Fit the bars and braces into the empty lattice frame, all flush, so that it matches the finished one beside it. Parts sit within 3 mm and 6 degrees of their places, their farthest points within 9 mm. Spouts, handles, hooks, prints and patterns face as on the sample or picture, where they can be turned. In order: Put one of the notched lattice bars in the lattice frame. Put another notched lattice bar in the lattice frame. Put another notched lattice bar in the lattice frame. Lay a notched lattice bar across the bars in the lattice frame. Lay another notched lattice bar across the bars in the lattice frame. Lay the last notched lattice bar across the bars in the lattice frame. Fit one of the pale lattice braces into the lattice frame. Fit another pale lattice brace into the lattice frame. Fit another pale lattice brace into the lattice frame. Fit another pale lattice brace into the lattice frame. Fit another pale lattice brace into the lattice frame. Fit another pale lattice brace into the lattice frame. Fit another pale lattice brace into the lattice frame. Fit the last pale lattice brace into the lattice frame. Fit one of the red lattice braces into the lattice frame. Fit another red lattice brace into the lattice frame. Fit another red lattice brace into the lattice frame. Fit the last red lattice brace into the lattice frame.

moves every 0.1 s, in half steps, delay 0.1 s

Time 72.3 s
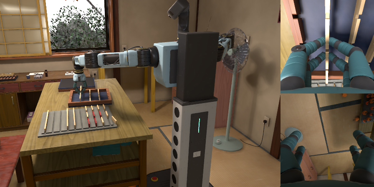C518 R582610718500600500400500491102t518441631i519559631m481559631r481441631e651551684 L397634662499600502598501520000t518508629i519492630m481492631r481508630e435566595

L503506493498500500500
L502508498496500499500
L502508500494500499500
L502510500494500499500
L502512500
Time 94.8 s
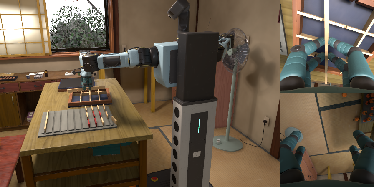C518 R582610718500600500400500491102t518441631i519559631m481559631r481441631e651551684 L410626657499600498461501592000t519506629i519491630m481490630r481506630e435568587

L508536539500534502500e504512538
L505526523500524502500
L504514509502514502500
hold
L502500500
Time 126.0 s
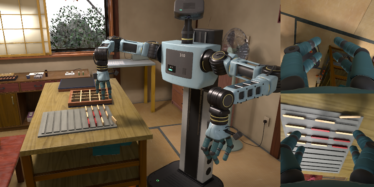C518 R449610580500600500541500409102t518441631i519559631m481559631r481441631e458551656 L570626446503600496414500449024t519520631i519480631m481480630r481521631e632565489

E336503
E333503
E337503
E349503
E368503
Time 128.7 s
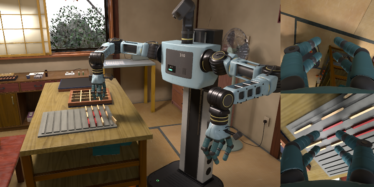C518 R441618590500600500477500403027t518478631i519522631m481522631r481477631e460555664 L570626446503600496414500449024t519520631i519480631m481480630r481521631e632565489

R479518529500546500500t500510497i500487495m500487495r500515495e505500512
R479518527500546500500t500501500i500499500m500499500r500501500e505504514
R479518527500546500500t500498501
R477518527500546500500
R477518527500546500500
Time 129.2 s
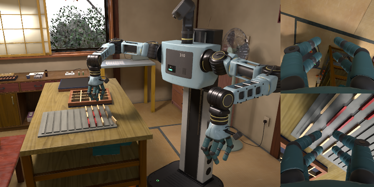C518 R436622595500600500446500416022t518481631i519519631m481519631r481481631e461556667 L570626446503600496414500449024t519520631i519480631m481480630r481521631e632565489

R477518527500548500500t500499500
R477518529500548500500
R477520529500548502500
R479522527500546502500
R481526527500546500500
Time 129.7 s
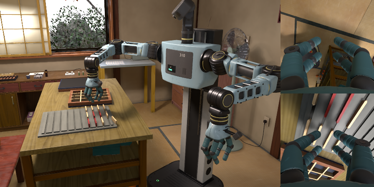C518 R431626601500600500420500440024t518480631i519520631m481520631r481480631e462558670 L570626446503600496414500449024t519520631i519480631m481480630r481521631e632565489

R481532525500546500500
R483540521500544500500
R487546517500542500500
R491540512500534502500
R496530508500524502500
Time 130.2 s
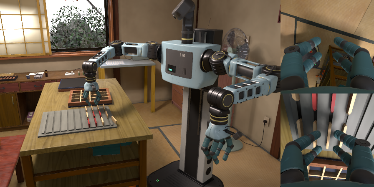C518 R427634605500600500406501467024t518480631i519520631m481520631r481480631e462560670 L570626446503600496414500449024t519520631i519480631m481480630r481521631e632565489

R498516506498514502500
hold
hold
hold
hold
R500518500502500498500t500505500i500495500m500495500r500505500e496500490
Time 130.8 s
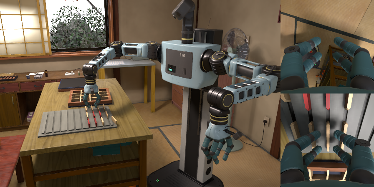C518 R427636605500600500404500473024t518480631i519520631m481520631r481480631e462561671 L570626446503600496414500449024t519520631i519480631m481480630r481521631e632565489

R500534502e491502484
R500532502i500495500m500495500r500505500
R500518502t500505500i500495500m500495500r500505500
Ri500495500m500495500r500505500
Rt500505500i500495500m500495500r500505500
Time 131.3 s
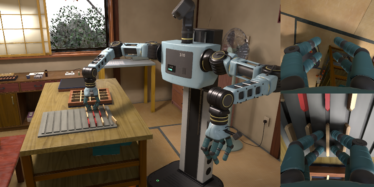C518 R427641605500600501404501473010t518487631i519514631m481513631r481487631e462561669 L570626446503600496414500449024t519520631i519480631m481480630r481521631e632565489

Rt500505500i500495500m500495500r500505500
Rt500505500i500495500m500495500r500505500
Rt500505500i500494500m500499500r500505500
R502500502t500510495i500482491m500482491r500517491
R502490502t500521486i500466477m500466477r500533477
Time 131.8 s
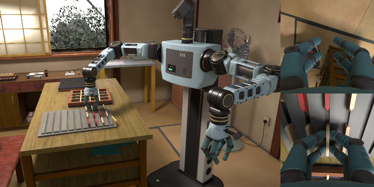C518 R427641605500600500404500473002t518492631i519510632m481510632r481492631e462561669 L570626446503600496414500449024t519520631i519480631m481480630r481521631e632565489

R502474504t500529478i500457462m500457462r500541463
R501452512t500528480i500458464m500458463r500540465
R499440526500496500500r500539466
R495442554498490500500t500527482m500458464
R490450583498482500500
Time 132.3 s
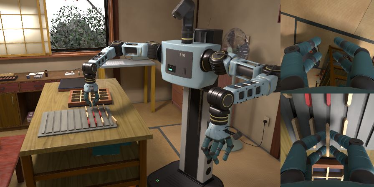C518 R427632609500600500404500471000t518493630i519509631m481509631r481493630e464560674 L570626446503600496414500449024t519520631i519480631m481480630r481521631e632565489

R487466609498476500500
R484478623498472498500
R482488631498470498500
R483496633498470498500
R485500633498470500500
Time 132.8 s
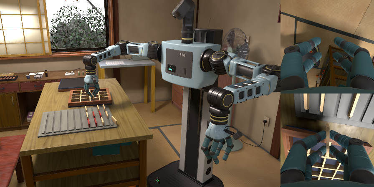C518 R423627633501600498412500453000t518493630i519509631m481509631r481493630e475562689 L570626446503600496414500449024t519520631i519480631m481480630r481521631e632565489

R485500635498470500500e554518545
R485500635500470498500e552520539
R485500635500470498500
R485502633500470498500
R484504631498470498500
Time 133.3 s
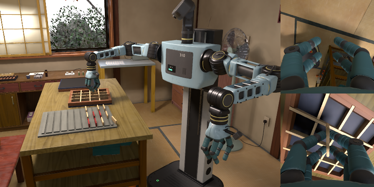C518 R420627661503600496424499435000t518493630i519509631m481509631r481493630e486565698 L570626446503600496414500449024t519520631i519480631m481480630r481521631e632565489

R484506627498470498500
R484510621500470500500
R487516605500470500500
R490520585500472500500
R493520556500478500500
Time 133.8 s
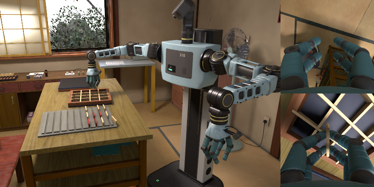C518 R417630684505600495440499420000t518493630i519509631m481509631r481493630e489566700 L569626446503600496414500449024t519520631i519480631m481480630r481521631e632565489

R496518534500484500500
R497512516502490500500
hold
hold
hold
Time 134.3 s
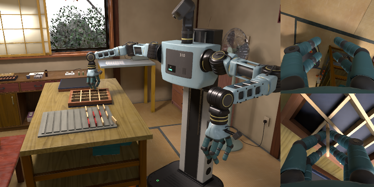C518 R416633689506600495446499416000t518493630i519509631m481509631r481493630e488565699 L569626446503600496414500449024t519520631i519480631m481480630r481521631e632565489

hold
R502506500500502500500
R502512500500504500500
R500514502
R498510502
R500508502502500506500t500526482i500459463m500458463
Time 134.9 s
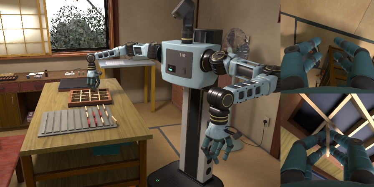C518 R415635689506600495444499417000t518493630i519509631m481509631r481493630e487565698 L569626446503600496414500449024t519520631i519480631m481480630r481521631e632565489

R502508500507500512500
R504510498507500512500
R506510498
R504508500502500504500
hold
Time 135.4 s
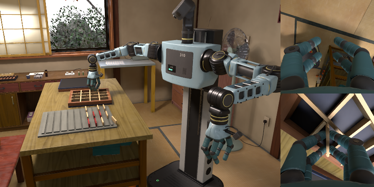C518 R416637689500600499445499417000t518493629i519508630m481509631r481493630e490566700 L570626446503600496414500449024t519520631i519480631m481480630r481521631e632565489

hold
R502504500
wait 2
R502502500t500514493i500476486m500475485r500523486
R502500500t500501500i500501500m500500501r500501500
R502496502t500498500i500502500m500502500r500498500
R502490502t500496500i500504500m500504500r500496500e506510502
R504480506502500500500t500490500i500509500m500509499r500489500e508510504
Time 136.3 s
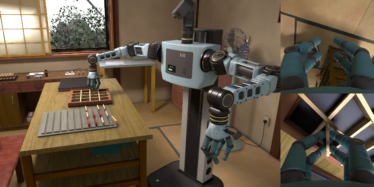C518 R416636689500600499445499417005t518490630i519512631m481512631r481490631e490566700 L569626446503600496414500449024t519520631i519480631m481480630r481521631e632565489

R506468510504500498500t500489501i500510500m500509500r500488500e508502504
R513470515506500496500t500493501i500507500r500492500e506496504
R515478521508500496500i500503500m500503500e506498504
R515490521508500496500
R511500515
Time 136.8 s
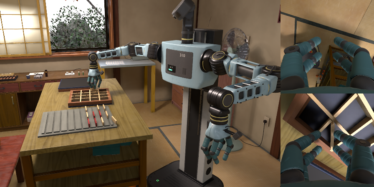C518 R417632692502600503445503417024t518480631i519520631m481520631r481480631e492567701 L570626446503600496414500449024t519520631i519480631m481480630r481521631e632565489

R506514510
R504526506502500498500
R502534502
R502538502
R502532502
